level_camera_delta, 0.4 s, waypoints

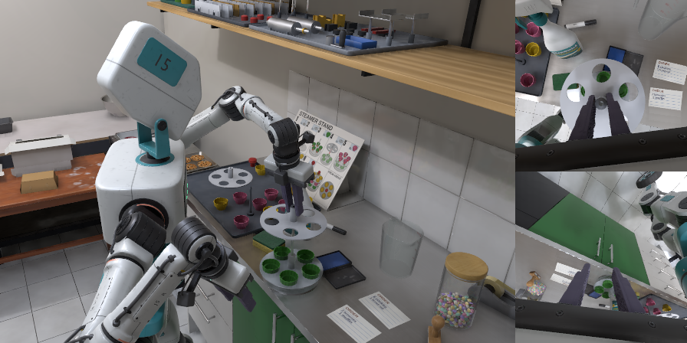R -26 666 751, 29 87 41, -81 0 59, 44. L 115 641 1095, 17 96 21, 77 0 -64, 21. Base. Camera 878, 1 43 90, 100 -2 0

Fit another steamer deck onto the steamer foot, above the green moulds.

R500500500 L501511498500500500491
